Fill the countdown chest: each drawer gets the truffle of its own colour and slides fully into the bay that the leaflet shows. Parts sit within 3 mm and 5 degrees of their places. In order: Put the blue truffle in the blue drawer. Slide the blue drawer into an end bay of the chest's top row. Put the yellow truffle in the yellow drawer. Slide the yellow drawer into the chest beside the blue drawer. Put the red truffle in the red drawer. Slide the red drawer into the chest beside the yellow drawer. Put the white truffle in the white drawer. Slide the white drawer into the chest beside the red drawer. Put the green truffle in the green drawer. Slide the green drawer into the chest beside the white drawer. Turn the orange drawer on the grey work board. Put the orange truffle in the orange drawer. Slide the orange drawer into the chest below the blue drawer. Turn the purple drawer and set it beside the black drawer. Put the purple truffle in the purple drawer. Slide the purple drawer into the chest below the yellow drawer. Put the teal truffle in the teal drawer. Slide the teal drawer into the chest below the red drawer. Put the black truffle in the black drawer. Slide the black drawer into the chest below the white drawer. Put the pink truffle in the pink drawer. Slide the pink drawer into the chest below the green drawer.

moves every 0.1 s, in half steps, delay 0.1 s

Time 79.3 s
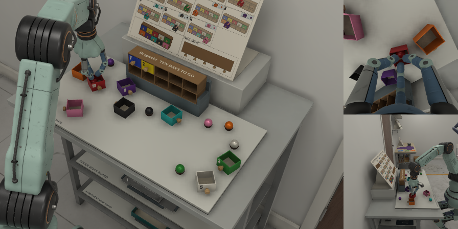C544 R441717515502600501531499595011t500486647i512506647m489506647e436629432

R498508500t500505497i493496496m507496496
Rt500502499i498499499m503498499
Rt500504499i495497498m505497498
Rt500506498i492496496m508496496
Rt500507497i491495495m509495495
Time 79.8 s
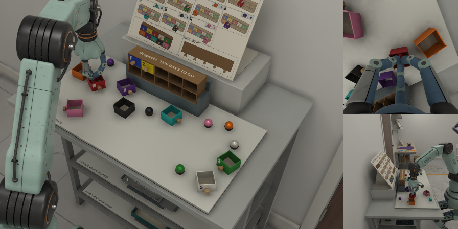C544 R440719516500600500525500597000t500492645i507504645m494503645e437630433

Rt500498502i502501502m497502502
hold
Rt500499501
R500502500m499501500
R500510500
R500518498
R500514498
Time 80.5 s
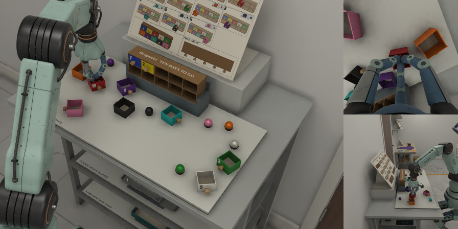C544 R440721516500600500525500597003t500490647i508504647m491505647e437630433

R500506500
R504502500
R510502500t500499500i500501500
R512502500
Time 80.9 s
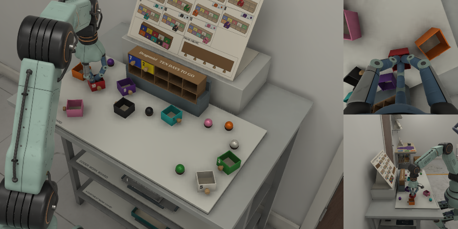C544 R441722515500600500525500597003t500490647i509504647m491505646e437630434

R510502500
R506502500
R504500500
R502488500
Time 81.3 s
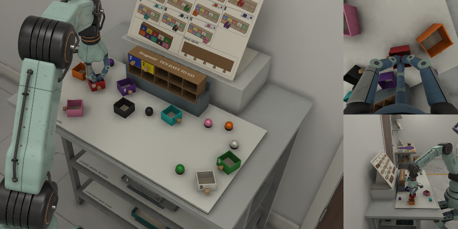C544 R443722515500600500525500597004t500490646i508505647m491505646e437630434

R500478500
R498482500
R500492500
hold
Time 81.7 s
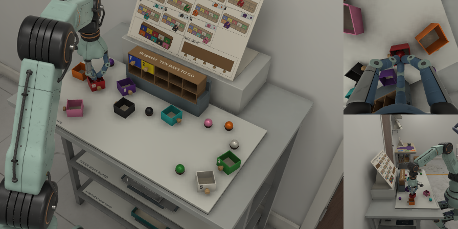C544 R443719515500600500525500597004t500490647i508505647m491505646e437630433

hold
R500494500t500494500i506503500m495503500
R500490500502498500500t500486500i513507500m487507500
R502490496506490502500m488507500
R504494488510482504500
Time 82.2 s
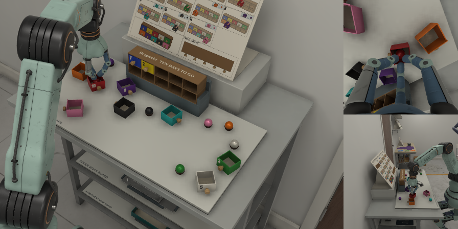C544 R443717515500600500525500597015t500484647i513508646m487508646e437629432

R509494478518466505500
R513494471528452507500
R515494467534444505500
R517498465538442504500
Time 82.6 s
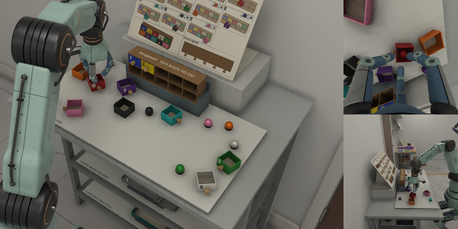C544 R445716512494599513501487599033t500476647i521512647m479512646e438624422

R515510469534448499500
R513522475528458497500
R509530484518472497500
R504528492510488498500
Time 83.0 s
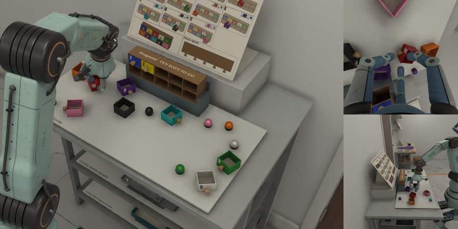C544 R447718506483593534465463586033t500476647i521512647m479512646e438620410

R500518496
R500506498500498500500
hold
hold
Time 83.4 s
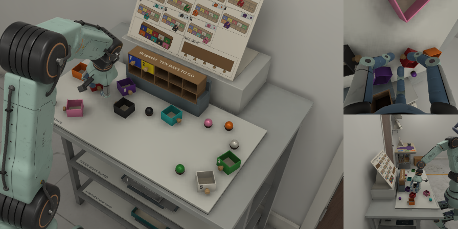C544 R448722505482591537460459582033t500476647i521512647m479512646e438620410

hold
R494512504500502500500t500505500i496497500m504498500
R492522506500504500500
R494522504t500505500i496497500m504498500
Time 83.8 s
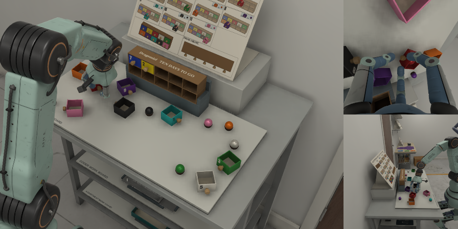C544 R447724505482591537460459582029t500478647i520511647m480512646e438620411

R496516502t500505500i495498500m504497500
R498510504t500505500i495498500m504497500
Rt500505500i495498500m504497500
R500502502t500504500i495497500m504498500
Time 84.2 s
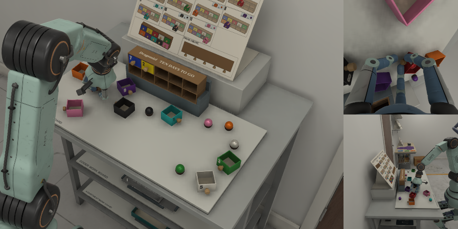C544 R447727506483591537461459583017t500485646i514508647m485509647e439621413

Rt500504500i495497500m504498500
Rt500505500i500500499m501500500
Rt500505500i500500499m500501499
Rt500505500m500501499
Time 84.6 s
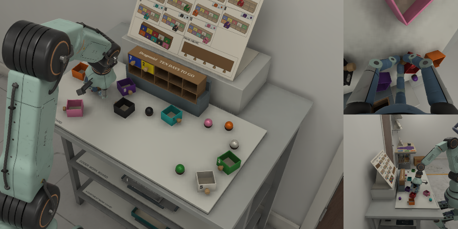C544 R447727506483591537461459583011t500489646i513507648m486507647e439621413

Rt500505500
Rt500501499i495498498m505498498
Rt500503497i491495496m509495496
Rt500505495i488493493m512493494
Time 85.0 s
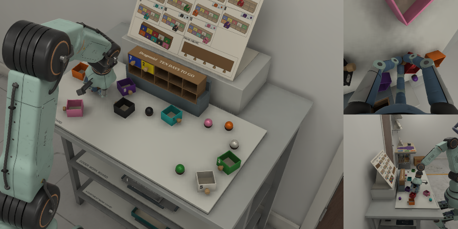C544 R446727506483591537461459583007t500495646i512507647m486507646e439621413

hold
Rt500504498
R500496500i489497495m511496495
R500488500
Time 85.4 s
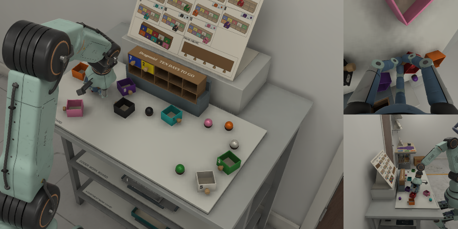C544 R446727506483591537461459583004t500495644i512505646m487505646e439621413

R500476498500502500500
R504462496500504500500
R514442489500512500500m511497495
R529428479502524500500
